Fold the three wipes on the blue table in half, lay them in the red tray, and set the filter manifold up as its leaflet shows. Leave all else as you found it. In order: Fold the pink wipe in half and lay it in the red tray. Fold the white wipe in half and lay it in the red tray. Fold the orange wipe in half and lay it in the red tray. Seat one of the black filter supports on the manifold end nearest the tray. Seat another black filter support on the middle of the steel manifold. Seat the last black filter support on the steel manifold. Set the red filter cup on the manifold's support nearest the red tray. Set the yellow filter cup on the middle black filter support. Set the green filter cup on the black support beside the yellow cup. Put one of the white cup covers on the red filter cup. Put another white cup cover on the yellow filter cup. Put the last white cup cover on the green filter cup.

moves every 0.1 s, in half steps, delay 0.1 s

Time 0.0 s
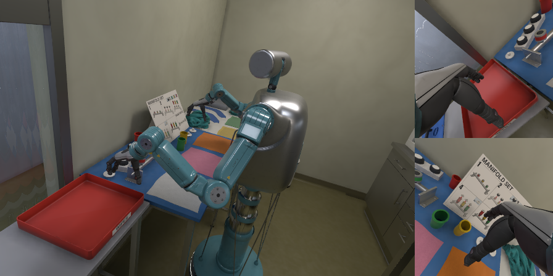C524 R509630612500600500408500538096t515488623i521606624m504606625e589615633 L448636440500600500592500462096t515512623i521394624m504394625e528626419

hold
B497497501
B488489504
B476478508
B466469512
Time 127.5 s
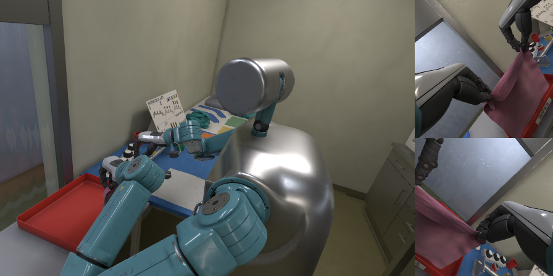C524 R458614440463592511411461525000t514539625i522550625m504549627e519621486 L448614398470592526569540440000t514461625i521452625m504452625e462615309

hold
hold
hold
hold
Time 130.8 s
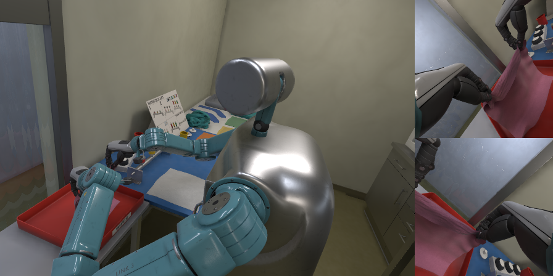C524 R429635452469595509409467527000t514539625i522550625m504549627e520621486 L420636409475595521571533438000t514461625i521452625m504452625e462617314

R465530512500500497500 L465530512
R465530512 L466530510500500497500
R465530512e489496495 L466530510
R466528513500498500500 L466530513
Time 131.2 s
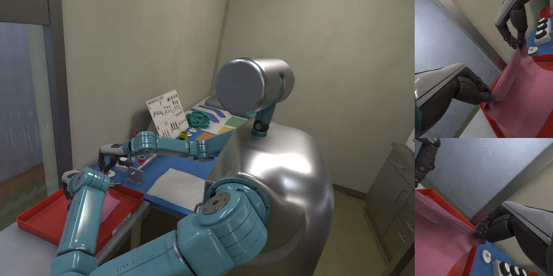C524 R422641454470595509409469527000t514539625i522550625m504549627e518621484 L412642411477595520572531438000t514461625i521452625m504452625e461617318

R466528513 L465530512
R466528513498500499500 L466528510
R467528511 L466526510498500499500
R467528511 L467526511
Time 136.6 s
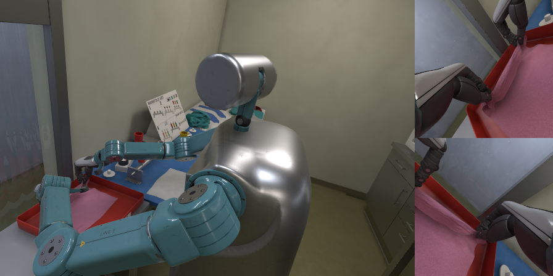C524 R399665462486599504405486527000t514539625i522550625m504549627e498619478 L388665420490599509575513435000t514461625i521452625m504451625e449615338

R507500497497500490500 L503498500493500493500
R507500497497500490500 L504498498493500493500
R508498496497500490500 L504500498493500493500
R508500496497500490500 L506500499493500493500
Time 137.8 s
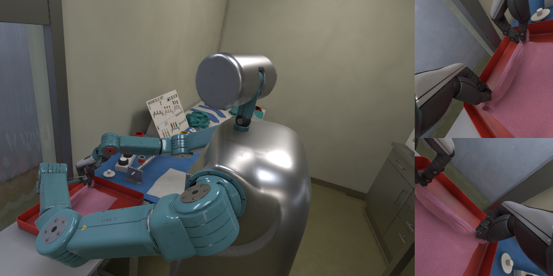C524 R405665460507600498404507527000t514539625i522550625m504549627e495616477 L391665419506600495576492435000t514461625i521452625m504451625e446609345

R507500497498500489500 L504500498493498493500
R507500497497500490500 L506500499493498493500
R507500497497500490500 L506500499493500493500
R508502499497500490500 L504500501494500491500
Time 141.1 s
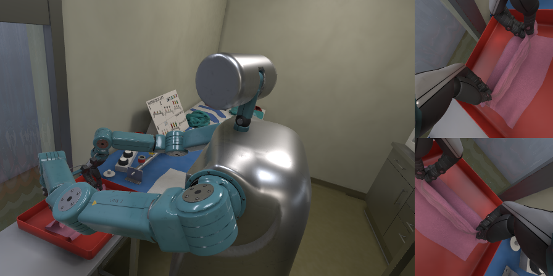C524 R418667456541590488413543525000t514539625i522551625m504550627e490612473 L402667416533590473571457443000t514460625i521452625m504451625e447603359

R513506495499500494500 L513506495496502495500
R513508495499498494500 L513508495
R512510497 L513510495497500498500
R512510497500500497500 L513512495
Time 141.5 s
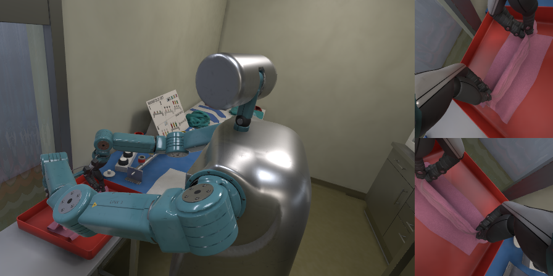C524 R420668455544589488414546524000t514539625i522551625m504550627e491613473 L405668415535589471569454444000t514460625i521452625m504451625e448604358

R510510497 L510510497
R507508497500500497500 L507508497500500497500
R504504498
hold
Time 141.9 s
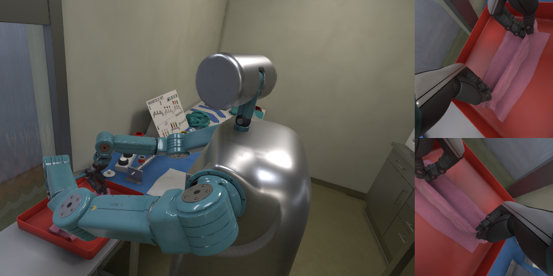C524 R422670454545588488415547524000t514539625i522551625m504550627e491614473 L406670414537588471569453444000t514460625i521452625m504451625e448605357

L500500500
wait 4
R499504502501500506500 L500504500502500504500
R499506502502500511500 L500506500506500509500
R502508501504500515500e522514521 L500508497510500514500
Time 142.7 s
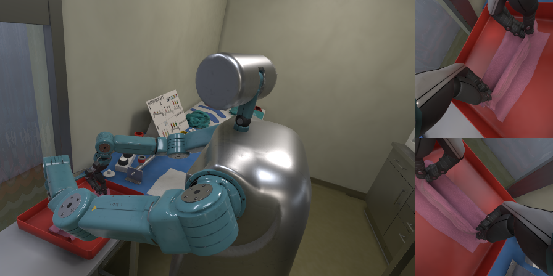C524 R422670454543589488414545524000t514539625i522551625m504550627e493616474 L406670414535589472569455444000t514460625i521452625m504451625e448607355

R503510500504500518500 L500510497512500514500
R500510500505500521500 L498510499514500515500e499518457
R500512500506500519500 L500510500513500516500e499516460
R499510502506500516500 L500510500510500514500e503518468
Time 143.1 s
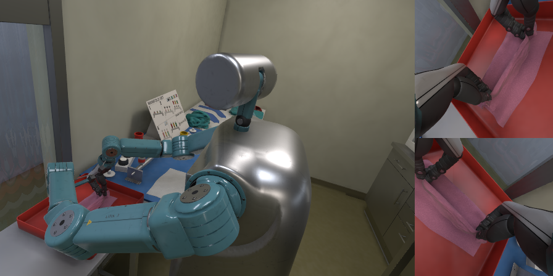C524 R421672454531595491409532526000t514539625i522550625m504550627e498619478 L405672414525595480574468440000t514460625i521452625m504451625e448611346

R500508500503500512500 L501510498509500509500e505516476
R499504502501500508500 L498504499507500505500
hold
R500502500
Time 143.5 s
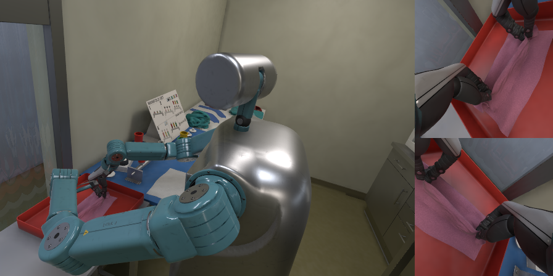C524 R421673455523597493407524526000t514539625i522550625m504550627e501621479 L405674414519597485575476439000t514460625i521452625m504451625e448613342

hold
hold
Rt505531485i497482491m501489493 Lt505470485i497518491m501508495
Rt503513494i499497497m500502497 Lt503488494i499502498m500496499
R500498500t501491499i499514500m499518500 Lt501509499i500484501m500483500
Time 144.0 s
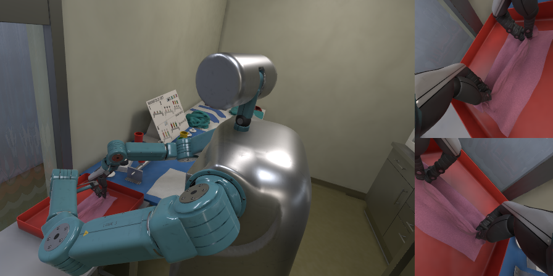C524 R421674455523597493407524526000t515540625i522551625m507550627e501621479 L405674414519597485575476439000t514460625i522452625m505451625e448613343

Rt500483499i500520500m498519499 Lt501517500i500476502m500481500
Rt501479500i499520500m498519499 Lt503520500i499477499m500480500
Rt500487500i499511500m499509499 Lt501513500i499487499m500490500
Rt500496500i499503500m499503500 Lt500505500i500497499m500496500
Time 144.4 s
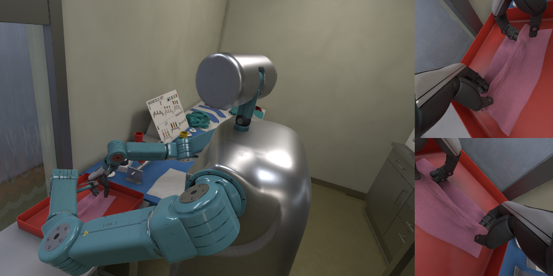C524 R421673454523597493407524526032t515524624i522571625m504571625e501621479 L405674414519597485575476439031t515476624i521430625m504430625e448613343

Rm500499500 Lt500500501
L500498500
R500498500 Lt500499500m500501500
L500496500
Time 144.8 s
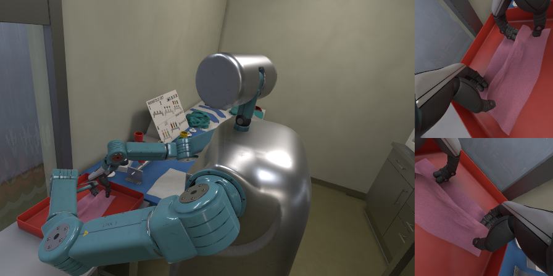C524 R421673454523597493407524526034t515523624i521571625m504571625e501621479 L405673414519597485575476439034t515477625i521429625m504429625e448613342

R500496500 L500496500
R500496500 L500496500
R500496500 L500496500
hold
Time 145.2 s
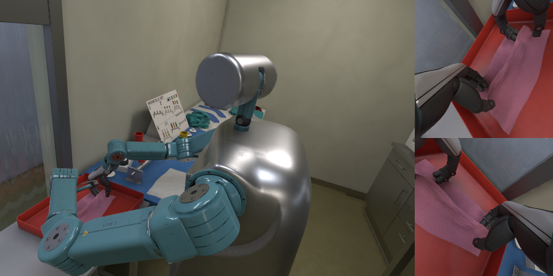C524 R421672454523597493407524526034t515523624i521571625m504571625e501621479 L405672414519597485575476439033t515477624i521429625m504429625e448613342

hold
hold
R500496500t500494500i500506500m500506500 L500494500500498503500t500507500i500494500m500493500
R500492500500500503500t500488500i500511500m500512500 L501488498504498505500t500512500i500488500m500488500
R502488501501500506500t500488500i500511500 L501482496505498506500m500489500
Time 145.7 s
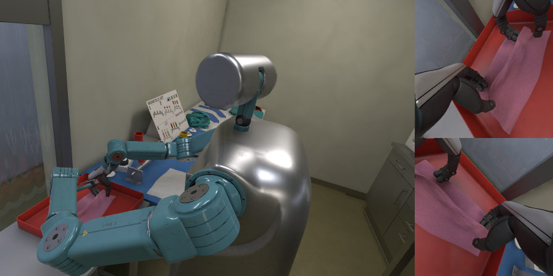C524 R421672455522597494406523526043t515518624i521576625m504576625e501621480 L405671414517597486576478439044t515483624i521423625m504423625e448613341

R503488500503500507500m500507500 L502480494505498506500t500507500
R503484500503500507500 L502478494506496509500
R503484500503500507500 L502478494506496509500
R504482501501500508500 L503476492507492507500t500501500
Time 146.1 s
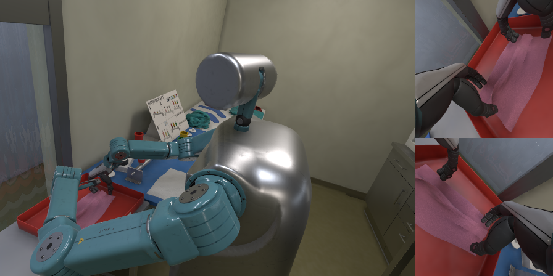C524 R421668455517599495405517527058t515510624i521583625m504583625e502621482 L405666413511599491579486441057t515489624i521417625m504417625e448614336

R506480499501500508500 L506476492505490506500
R506478499503502510500 L507476490504488508500
R506478499503502510500 L507476490504488508500
R510478497503502510500 L510478490503488507500
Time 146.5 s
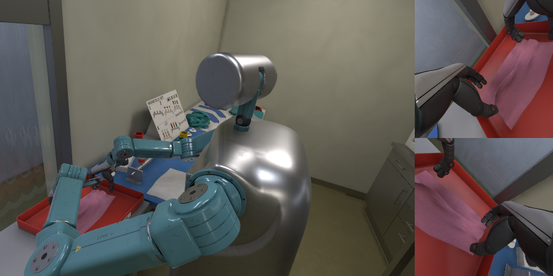C524 R422664454510599497405511528058t515510624i521583625m504583625e505622484 L406662411507600495584492446058t515490624i521417625m504417625e448615331

R514478498503502510500 L513478489503488507500
R518478496503504510500 L516480487503486507500
R518478496503502510500 L518480486503486507500
R519478494503502507500 L518480486504488508500
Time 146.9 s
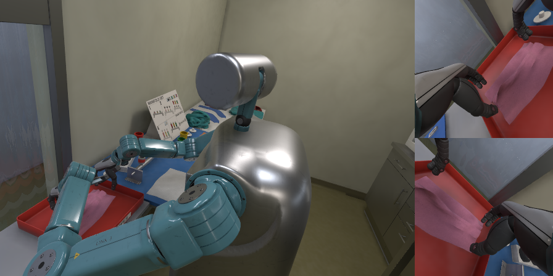C524 R426659454502600499405502530058t515510624i521583625m504583625e508623486 L410657409501600498590498456058t515490624i521417625m504417625e449616328

R519480494503502507500 L518482488504488508500
R520482492503502507500 L519486487504488505500
R522482493503502507500 L519488487504490505500e500502486
R519484494503502507500e509500511 L518490488504492505500
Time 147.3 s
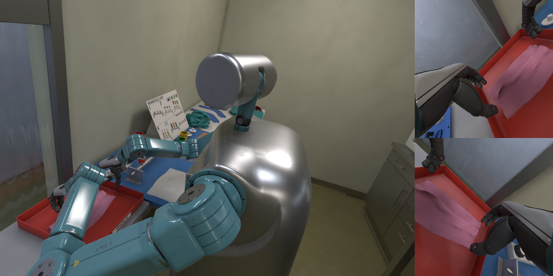C524 R429655452498600501405498531058t515510624i521583625m504583625e511624488 L413654406497600501593503462058t515490624i521417625m504417625e450617324

R516486494503502507500 L517492490501492506500
R513486495501502506500 L515494489500492503500
R514490498 L513496492500494503500
R508494499502500501500
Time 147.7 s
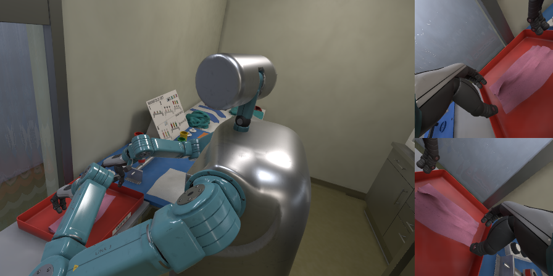C524 R433652452494600502406494532058t515510624i521583625m504583625e513624489 L416652404494600502594507468058t515490624i521417625m504417625e451618323

L503500500
L500500500500500500500
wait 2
R492504501t500506500i500494500m500494500 L493502503t500495500i500505500m500505500
R482506504498498499500i500489500m500489500 L487506508
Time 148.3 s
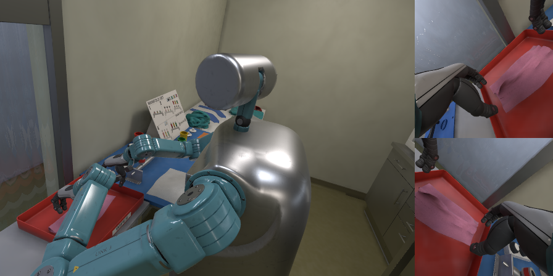C524 R432652451494600502406493532058t515510624i521583625m504583625e513624489 L416652404493600502594507468058t515490624i521417625m504417625e451618323

R473508507498496499500t500506500i500494500m500495500 L479510512500498497500t500495500i500505500
R469510510498496499500t500505500i500495500m500495500 L476514513t500496500i500504500m500504500
R467514508500494500500 L474516513t500497500i500502500m500501500
R467516508501494498500t500504500m500497500 L475518514t501487498i500508499m500504499
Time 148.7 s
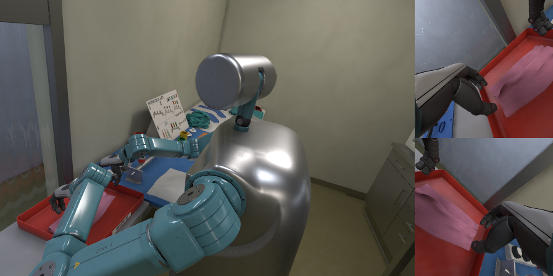C524 R427654453495600501405494530043t515517624i521574625m504575625e510623488 L412655406495600502595505469046t515484624i521423625m504423625e451618326

R467520508500494497500t500499500m500499500 L475520514500498497500t500499500i500501500m500501500
R469522510500494497500t500507499i500494499m500497499 L476524513t500488498i499509499m500505499
R471524509498492499500t500501500i500499500m500499500 L479526512500498497500t499505501i500497501m500499501
R475526507498492499500t500508499i500495499m500497499 L480526510m500499501
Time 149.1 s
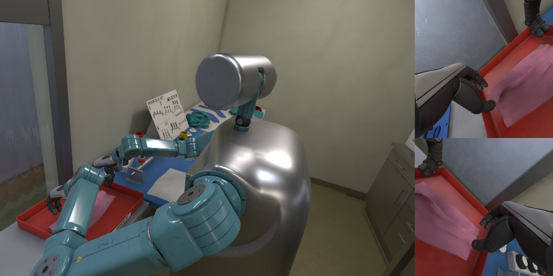C524 R420658455497600501403496525035t515521624i521570625m504572625e507622486 L407659409496600501595504469033t516476623i521429625m504426624e451618330

R478528507500494497500t500499500i500503500m500501500 L485526511500498497500
R484530506500494497500 L487528508
R488528503500494500500t500497501 L491528506
R492528501500496500500 L495528504
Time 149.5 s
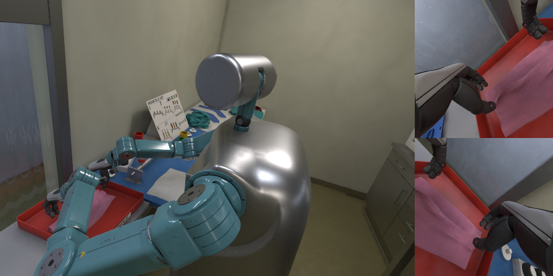C524 R416664456498600500402498520035t515522624i521572625m504572625e506622485 L404665411498600501596502470042t515482625i521425626m504424625e451619334

R494528501 L498526503
R497528500 L498526503
R499524502 L498522503
R499520502 L499518502
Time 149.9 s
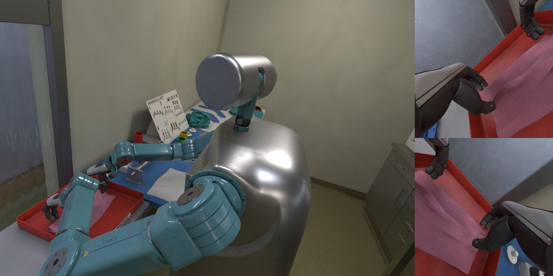C524 R415671456498600500402498519037t515521624i521573625m504572625e506623483 L403671412498600501596502470042t515482625i521424626m504424625e453621335

hold
L500504500
hold
L500500500498500499500
R500500500
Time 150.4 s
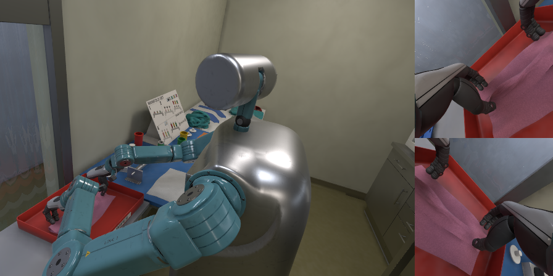C524 R415672456498600500402498519037t515521624i521573625m504572625e506624483 L403672412498600501596502470042t515482625i521424626m504424625e453621335

hold
R500502500 L500502500
R500506500 L500504500
R498508499 L501508498e498498499
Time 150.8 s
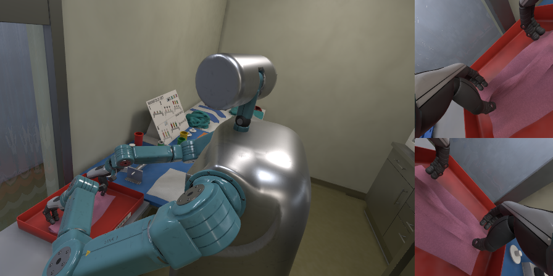C524 R415673456498600500402498519037t515521624i521573625m504572625e506624483 L403673412499600500596501470042t515482625i521424626m504424625e453621336

R498510499 L503510500e498498499
R500510500 L500510500
R500510500 L500510500
R500508500 L500508500
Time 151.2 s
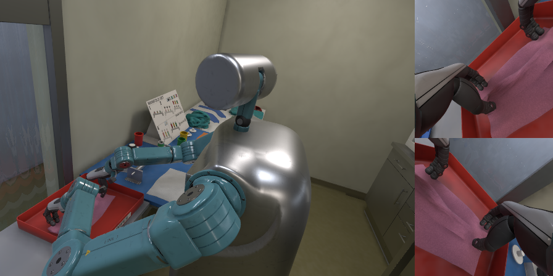C524 R415675456498600500402498519037t515521624i521573625m504572625e506624482 L403675412498600500595501470042t515482625i521424626m504424625e453621336

R500504500
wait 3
R503500500t500497500i500503501m500503501 L503502500t500502500i500498500m500498500
R504500501t500490500i500508501m500509501 L506502499t501509500i500492500m500492500
R506502499t500483499i500513500m500514500 L507502497t501516500i500487500m500487500
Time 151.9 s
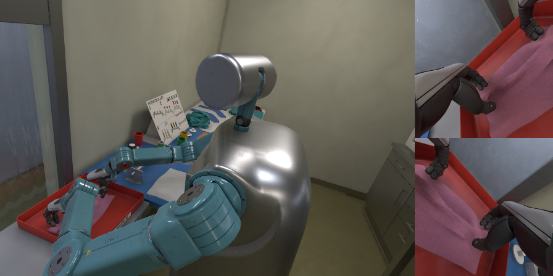C524 R415675456498600500402498519039t515520624i521574625m504574625e507625482 L403675412499600500595501470044t515482624i521423626m504423626e453621335

R506500499t500484500i500515500m500515500 L507502497t501524499i500484500m500484500
R506500499t500490500 L507502497t500522498i500488500m500488500
R506500499e503496507 L507500497t500517497
R506500499 L507500497
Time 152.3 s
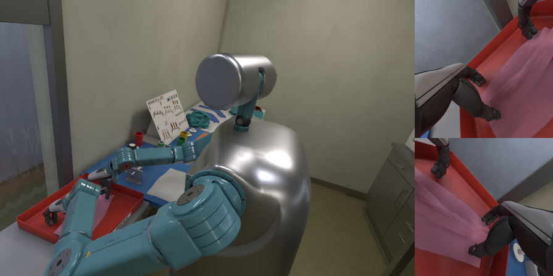C524 R416675456498600500402498519072t515503624i521590626m504590626e507625483 L405675411499600500596501470085t515506624i521407626m504407626e454622334

R506500499 L506500499t500499500
R507502497 L506500499t500492502
R506500499 L506498499t500491502
R506500499 L506500499
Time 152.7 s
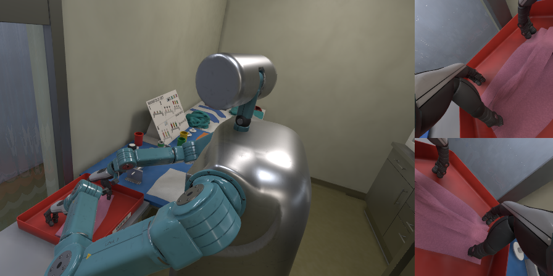C524 R417675456498600500402498519073t515503624i521591626m504590626e508625483 L406675411499600500596501470086t515507623i521406626m504406626e454622334

R507500500 L506500499t500495501
R506500499 L507500497
R506500499 L507500497
Lt500498500
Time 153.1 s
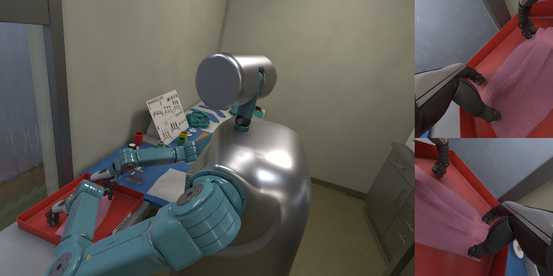C524 R419675456498600500402498519073t515503624i521591626m504590626e509625484 L408675411499600500596501470080t515501625i521406626m504406626e454623333

hold
hold
Lt499500500
R500496500 L500498500
R500490500 L500490500t499501500
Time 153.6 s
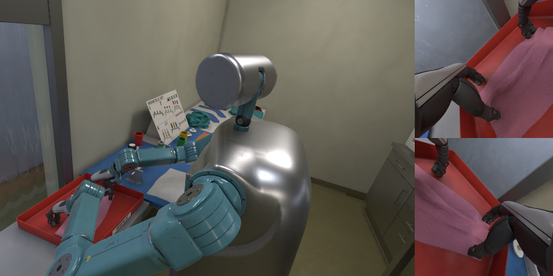C524 R419675456498600500402498519073t515503624i521591626m504590626e509625484 L408675411499600500596501470079t515500624i521406626m504406626e454623333

R500484500 L500484500t500501500
R500482500 L500482500
R500486500 L500488500
hold
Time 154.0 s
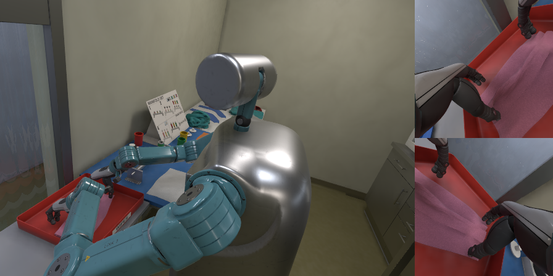C524 R419672456498600500402498519073t515503624i521591626m504590626e509624485 L408672411498600500596502470080t515501624i521406626m504406626e454622332

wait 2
R498500499500498500500t500505500i500496500m500495500 L500498500500498500500t500495500i500504500m500505500
R497500500t500511500i500491500m500489500 L500498500500496500500t500489500i500509500m500511500
R494500501500498500500t500512500i500490500m500488500 L503498500500496500500t500489500i500510500m500512500
R494500501500498500500t500511500i500490500m500488500 L504500501500494500500t500489500i500510500m500512500
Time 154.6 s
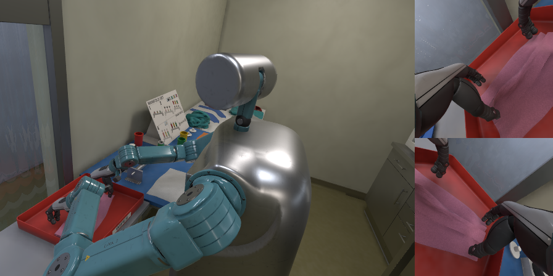C524 R419672456498600500402498518060t515509625i521585626m504583626e509624485 L408672411499600500596501472067t515494625i521412626m504413626e454622333

R493500500500496500500t500510500i500489500m500495500 L504500501500494500500t500490500i500510500m500507500
R493500500i500495500m500494500 L504500501500494500500t500492500i500509500m500505500
R493498500498496499500t500502500i500495500 L506500499500494500500t500498500i500505500m500504500
R493498500t500499500m500499500 L506500499501492498500t500498500i500503500
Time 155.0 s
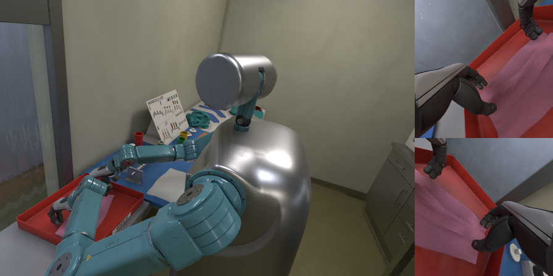C524 R417671456499600500401499516039t515520625i521574626m504573626e508623485 L409672410498600500597502477045t515483625i521424626m504423626e455623334

R493498500500496500500t501507499i500491499m500497499 L506500499501492498500t501494499i500506499m500504499
R493500500t500502500i500499500m500499500 L504500501500494500500t500499500i500501500m500501500
R493500500500496500500m500499500 L504498501500494500500t500499500i500499500
R494500501i500503500 L503498500498494499500t500502500
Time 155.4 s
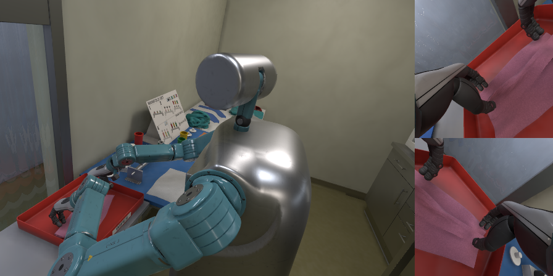C524 R416671456499600500401499514033t515523624i521569626m504572625e506623484 L410671411499600501598501481039t515480624i521427626m504425625e455623335

R494500501 L503500500
R496500499501498498500 L503500500500496500500
hold
hold
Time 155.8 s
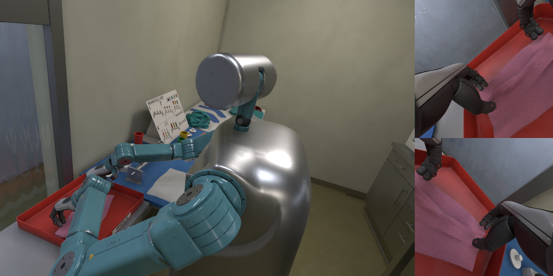C524 R415671456499600500401499512035t515522625i521572625m504572625e505622484 L411671410499600500599501485042t515482624i521425626m504425626e456624335

hold
R499504502t500502500i500499500m500499500 L500504500
R499506502 L498506499
R497510500 L500510500
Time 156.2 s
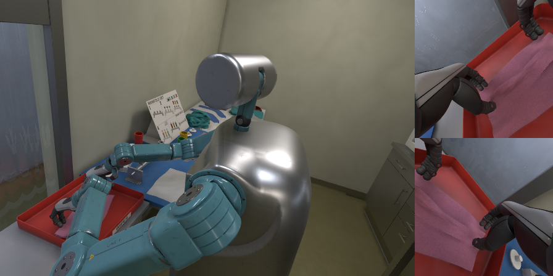C524 R414672456499600500401499512033t515523625i521571625m504571625e505622484 L411672410499600500599501485042t515482624i521425626m504425626e456624335

R497512500 L500512500
R497514500 L500514500
R497512500 L498512499
R497512500 L500510500
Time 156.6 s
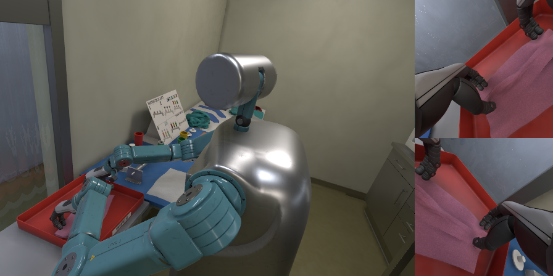C524 R414675456500600500401499512032t515523625i521571625m504571625e505623483 L410675410499600500599501485042t515482624i521425626m504425626e456625335

R498508499 L500508500
R500506500 L500506500
hold
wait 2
R503504500t501494500i500505500m500505500 L503504500t500505500i500494499m500494499
